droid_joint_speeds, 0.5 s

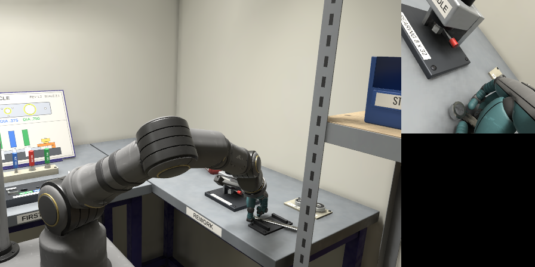R joints 72 53 75 109 -69 31 17, 534 -61 3, 0 0 -100, 97 26 0, 12, tips 14 22 90, 14 57 92, 5 36 63. Torso joints 527. Base. Camera -156 -685 466, 60 77 -24, 80 -60 4

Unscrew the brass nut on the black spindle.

[0.00, 0.00, 0.00, -0.01, 0.00, 0.00, 0.00, 0.94, 0.000, 0.008, 0.000, 0.001, -0.011, -0.001, 0.000, 0.000, 0.000, 0.000, 0.000, 0.000, 0.000]
